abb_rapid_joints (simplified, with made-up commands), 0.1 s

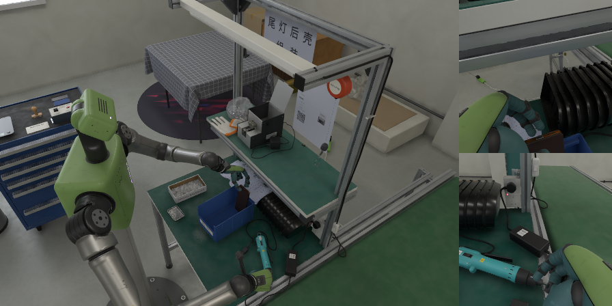R joints 36 45 -50 83 72 -37 25, 607 -201 80, -4 54 -84, 100 8 0, 28, tips 15 17 124, 15 76 125, 6 44 74, -10 41 66, -21 39 59. L joints 25 36 -32 113 14 -77 84, 581 198 177, 29 -37 -88, -82 -58 -3, 24, tips 15 -28 125, 23 -66 125, 6 -66 125, -10 -40 66, -21 -38 59. Camera 440 -889 1329, 5 76 -65, 100 -7 0
T_ROB_R: MoveAbsJ [36.1,44.7,-49.7,82.8,71.7,-36.7,25.0], v10, fine, tool0;
T_ROB_R: g_MoveTo 27.8;
T_ROB_R: Set_thumb [15.2,17.0,124.2];
T_ROB_R: Set_index [14.8,75.9,125.4];
T_ROB_R: Set_middle [6.2,43.6,74.5];
T_ROB_R: Set_ring [-10.0,40.5,66.1];
T_ROB_R: Set_little [-21.0,38.8,59.5];
T_ROB_L: MoveAbsJ [25.2,35.6,-32.3,112.7,13.6,-76.8,84.3], v10, fine, tool0;
T_ROB_L: g_MoveTo 23.8;
T_ROB_L: Set_thumb [14.8,-27.5,124.6];
T_ROB_L: Set_index [23.4,-66.4,125.3];
T_ROB_L: Set_middle [6.5,-66.2,125.4];
T_ROB_L: Set_ring [-9.9,-40.2,66.1];
T_ROB_L: Set_little [-21.1,-38.5,59.0];

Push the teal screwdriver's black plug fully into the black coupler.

T_ROB_R: g_MoveTo 28.0;
T_ROB_R: Set_thumb [15.2,16.7,124.6];
T_ROB_R: Set_index [14.7,76.0,125.4];
T_ROB_R: Set_middle [6.9,43.7,74.2];
T_ROB_R: Set_ring [-10.2,40.0,65.6];
T_ROB_R: Set_little [-21.6,38.5,60.0];
T_ROB_L: MoveAbsJ [27.1,36.0,-32.2,116.4,15.0,-81.7,84.9], v200, fine, tool0;
T_ROB_L: Set_thumb [14.9,-27.3,124.9];
T_ROB_L: Set_index [23.3,-66.3,125.1];
T_ROB_L: Set_ring [-10.0,-40.2,65.8];
T_ROB_L: Set_little [-21.4,-38.7,59.8];
